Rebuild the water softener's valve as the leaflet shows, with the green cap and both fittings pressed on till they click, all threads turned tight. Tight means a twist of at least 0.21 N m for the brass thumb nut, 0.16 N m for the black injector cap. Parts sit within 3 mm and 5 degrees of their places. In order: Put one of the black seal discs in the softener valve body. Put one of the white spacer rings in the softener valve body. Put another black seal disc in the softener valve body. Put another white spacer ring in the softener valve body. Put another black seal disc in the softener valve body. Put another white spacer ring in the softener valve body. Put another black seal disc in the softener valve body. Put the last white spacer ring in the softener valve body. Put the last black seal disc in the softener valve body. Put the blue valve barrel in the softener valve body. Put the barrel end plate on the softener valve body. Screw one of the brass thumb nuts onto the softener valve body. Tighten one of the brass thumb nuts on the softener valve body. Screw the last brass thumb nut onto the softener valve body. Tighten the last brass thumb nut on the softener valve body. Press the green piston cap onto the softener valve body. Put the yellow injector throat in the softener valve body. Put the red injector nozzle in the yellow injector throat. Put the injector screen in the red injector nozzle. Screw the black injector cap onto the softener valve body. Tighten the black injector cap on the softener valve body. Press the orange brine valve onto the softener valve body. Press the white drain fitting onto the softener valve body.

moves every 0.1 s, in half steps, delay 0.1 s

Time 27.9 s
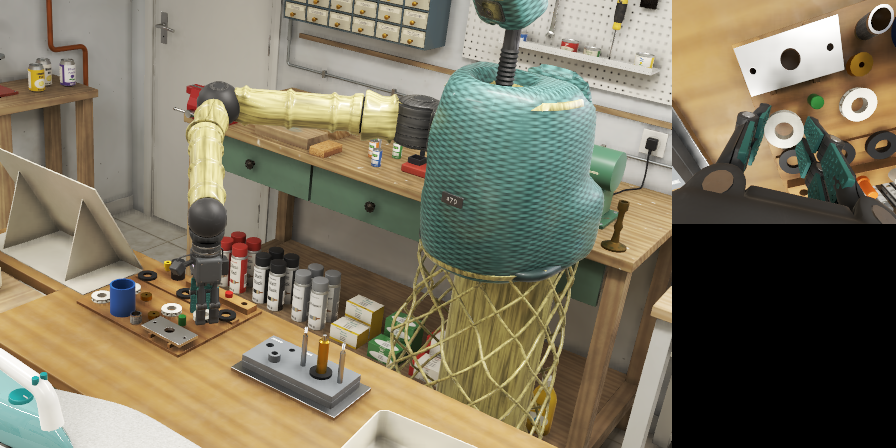C523 R448744686500600500464500593045e438657803

hold
R500476500
R500448500e501484506
R503420500e501472508
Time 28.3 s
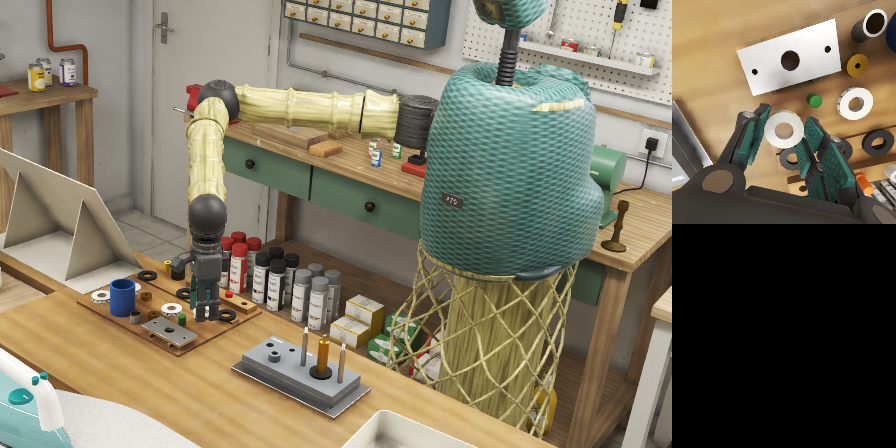C523 R448740686500600500464500593045e438656803

R508406496502502501500e501466508
R523402482500510500500e502460491
R543414470501518498500e502466471
R562432454503526500500e503466450
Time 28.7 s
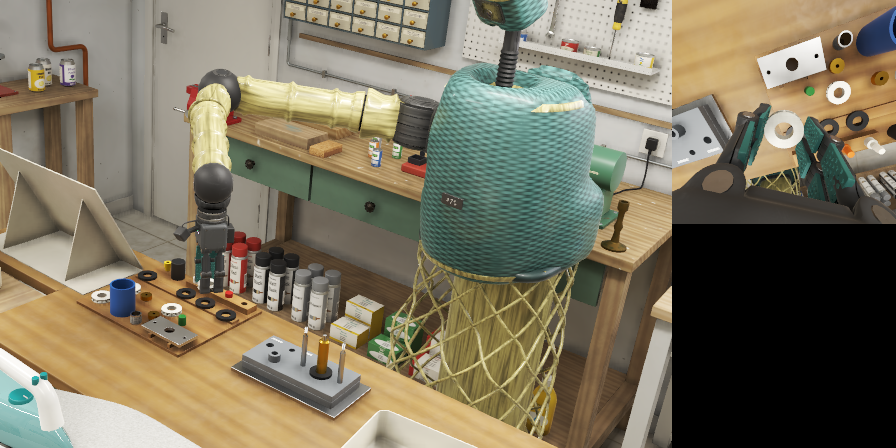C523 R450723685500600499467501594045e438649804

R578458443502530501500e505474431
R585476437500534500500e506486422
R588490436500536500500e509488419
R588498436500536500500e512492414
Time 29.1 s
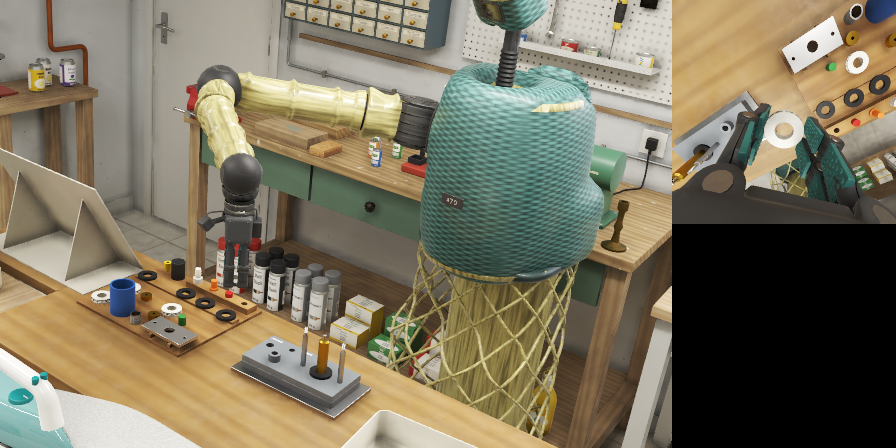C523 R468712672500600500492500600045e439643790

R588500436498536499500e514492418
R590500438498536499500e517496418
R590500438498536499500e521494416
R589500435500536500500e527494408
